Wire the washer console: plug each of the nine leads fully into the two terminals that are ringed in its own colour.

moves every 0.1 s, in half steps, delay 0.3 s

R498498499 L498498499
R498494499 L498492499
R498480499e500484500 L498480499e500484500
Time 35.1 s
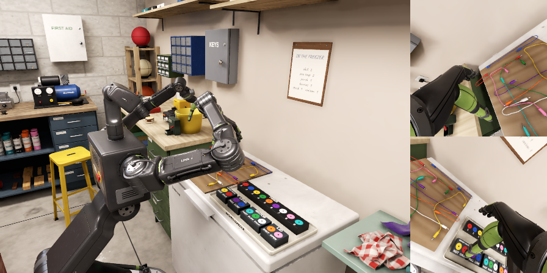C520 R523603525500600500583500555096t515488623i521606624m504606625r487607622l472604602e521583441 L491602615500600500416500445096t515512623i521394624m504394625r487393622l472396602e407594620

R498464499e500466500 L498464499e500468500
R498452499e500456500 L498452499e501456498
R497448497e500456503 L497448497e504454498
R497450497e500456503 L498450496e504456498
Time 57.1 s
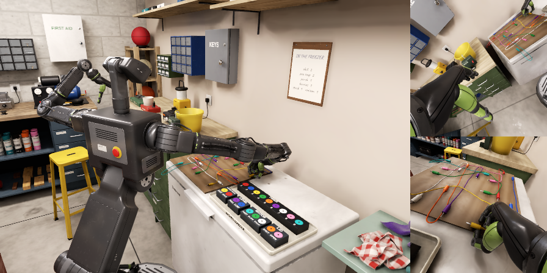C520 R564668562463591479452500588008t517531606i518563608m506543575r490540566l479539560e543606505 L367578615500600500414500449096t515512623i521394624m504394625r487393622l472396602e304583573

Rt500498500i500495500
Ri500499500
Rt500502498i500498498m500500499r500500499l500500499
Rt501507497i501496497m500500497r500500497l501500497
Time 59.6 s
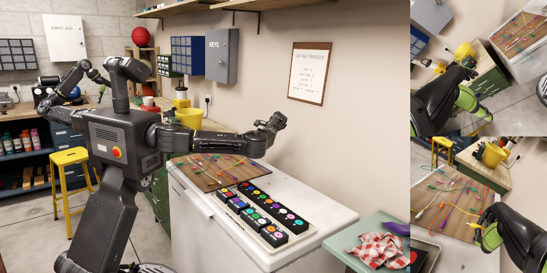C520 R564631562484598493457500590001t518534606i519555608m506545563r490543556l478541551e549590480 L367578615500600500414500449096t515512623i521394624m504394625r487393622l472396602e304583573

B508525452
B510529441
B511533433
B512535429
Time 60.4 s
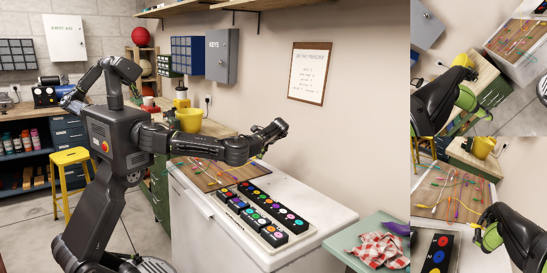C520 R563631537483598497482500598001t518534606i519555608m506545563r490543556l478541551e527590462 L386578639500600500404500472096t515512623i521394624m504394625r487393622l472396602e314583615

B508523453
B505517465
B503510479
hold
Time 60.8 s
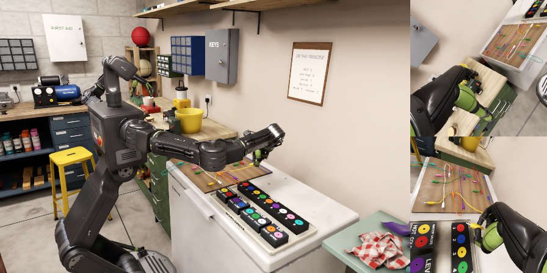C520 R558631520483599500502500600001t518534606i519556608m506545563r490543556l478541551e508590452 L404578655500600500400500492096t515512623i521394624m504394625r487393622l472396602e330583644

hold
hold
hold
hold
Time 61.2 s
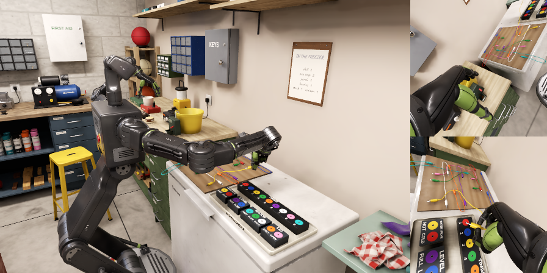C520 R555631513483599501509500600001t518534606i519556608m506545563r490543556l478541551e501590450 L412578659500600500400500499096t515512623i521394624m504394625r487393622l472396602e337582654

hold
R503498497499502492500
R507498492499504483500
R510496488498506477500
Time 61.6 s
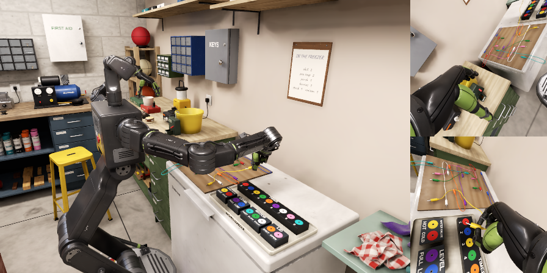C520 R556631513483598501509500600001t518534606i519556608m506545563r490543556l478541551e501590450 L412578658500600500400500499096t515512623i521394624m504394625r487393622l472396602e336583654

R513496488498506472500
R516498490496506468500
R516498490496506468500
R515500489496506468500
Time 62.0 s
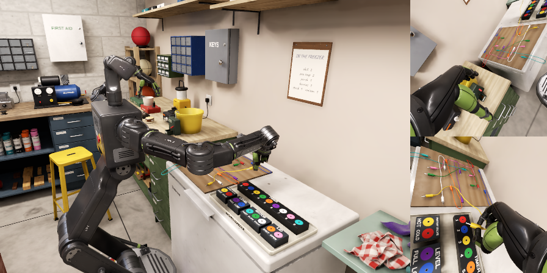C520 R558631512493600501511500599001t518534606i519556608m506545563r490543556l478541551e499589446 L412578658500600500400500499096t515512623i521394624m504394625r487393622l472396602e336583654

R513502491496508468500
R509508492496508468500
R507514492496506468500
R502520494493506468500
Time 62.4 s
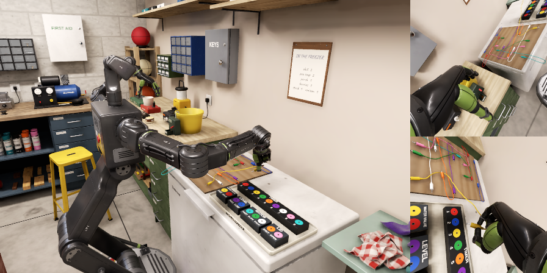C520 R562631510517598498516500599001t518534606i519556608m506545563r490543556l478541551e494589441 L412578658500600500400500499096t515512623i521394624m504394625r487393622l472396602e336583654

R503524497493506468500
R504536498495506469500t501509496i502492495
R507546495497506473500 L498498499
R507548495497502485500
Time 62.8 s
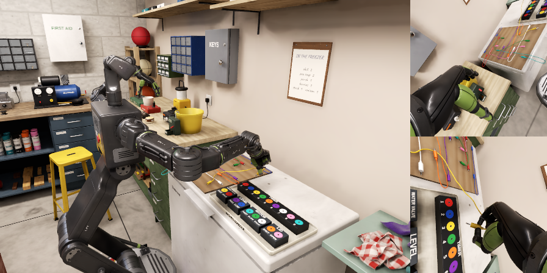C520 R565634508540591492521499598001t518534606i519555608m506545563r490543556l478541551e489589435 L412578658500600500400500499096t515512623i521394624m504394625r487393622l472396602e336583654

R508542494
R507528495
R503516497
hold
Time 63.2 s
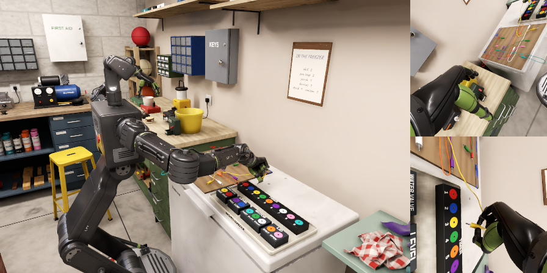C520 R567643507556582488525498597001t518535606i520556608m506545563r490543556l478541551e487590433 L412578658500600500400500499096t515512623i521394624m504394625r487393622l472396602e336583654

R500500500
hold
hold
hold
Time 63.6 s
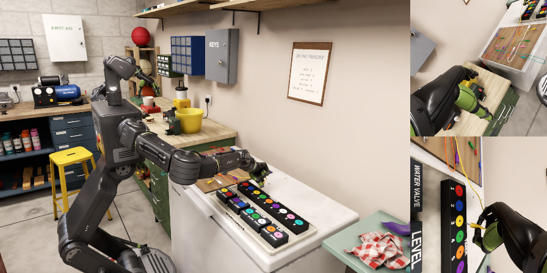C520 R568648507556582488524498597001t518535606i520556608m506545563r490543556l478541551e488591434 L412578658500600500400500499096t515512623i521394624m504394625r487393622l472396602e336583654

hold
R490506499
R483512498
R486514498
R494512500
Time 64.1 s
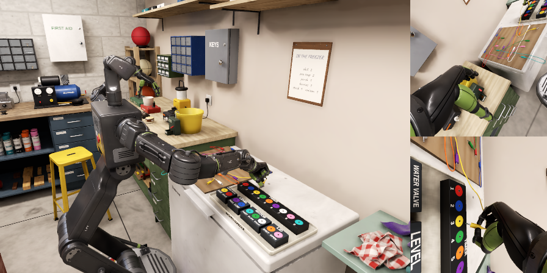C520 R568648507556582488524498597001t518535606i520556608m506545563r490543556l478541551e488591434 L412578658500600500400500499096t515512623i521394624m504394625r487393622l472396602e336583654

R503510503
R507508504
R507508504
R505508504
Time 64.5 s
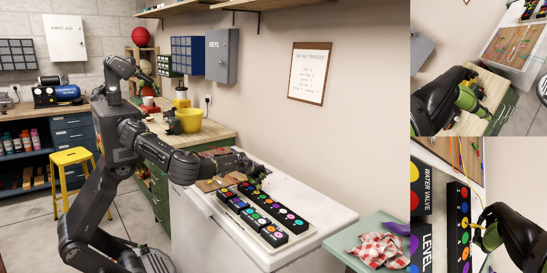C520 R566651507556582488524498597001t518535606i520556608m506545563r490543556l478541551e487592433 L412577658500600500400500499096t515512623i521394624m504394625r487393622l472396602e336583654

R499504502
R494498500t501507497i500493497
R487496500t501505498i500495498
R483496501t501504498i500496498m500500501r500500501
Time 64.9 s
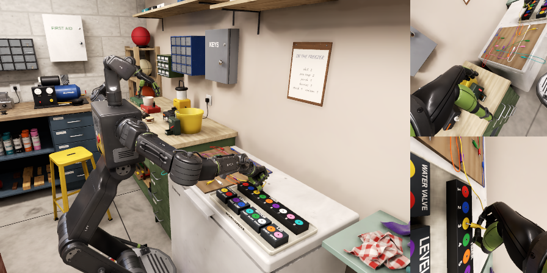C520 R568653508556582488525498597001t517535606i520556608m506545563r490543556l478541551e489593435 L412578658500600500400500499096t515512623i521394624m504394625r487393622l472396602e336583654

R480498501r500499501
R482500500t502505497i501494497
R486502498t502506497
R490502499t501507497i501493496r500501499
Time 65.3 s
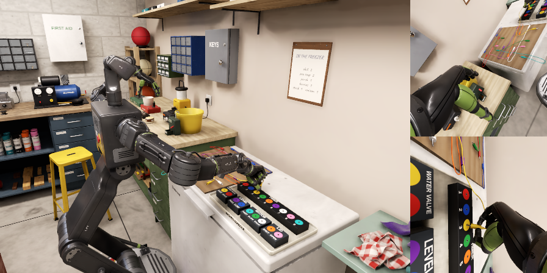C520 R565652508556582488524498597001t517534607i519556608m506545563r490543556l478541551e488592434 L412578658500600500400500499096t515512623i521394624m504394625r487393622l472396602e336583654

Rt501508497i501492496m500500499
Rt502509496i502491495
Rt502509496
hold
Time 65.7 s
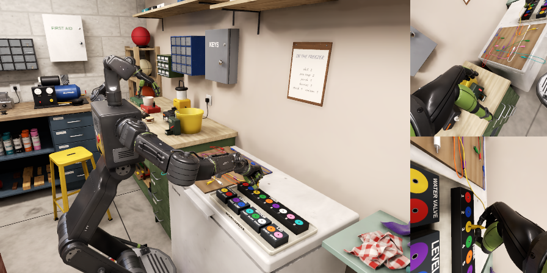C520 R562652509556582488524498597001t517534606i518556609m506545563r490543556l478541551e487592433 L412578658500600500400500499096t515512623i521394624m504394625r487393622l472396602e336583654

Rt502510495i502490494
R498504496t502513493i502487492
R497504495
R497506495
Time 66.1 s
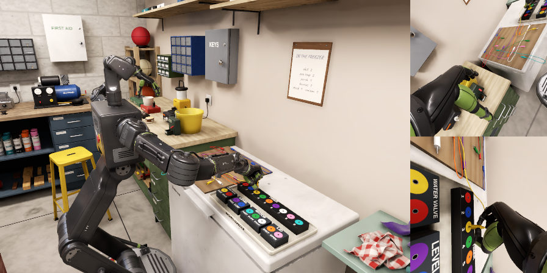C520 R562652509556582488524498597001t517535606i519556609m506545562r490543556l478541551e487592433 L412578658500600500400500499096t515512623i521394624m504394625r487393622l472396602e336583654

R498510496
R498512496
R498514496
hold
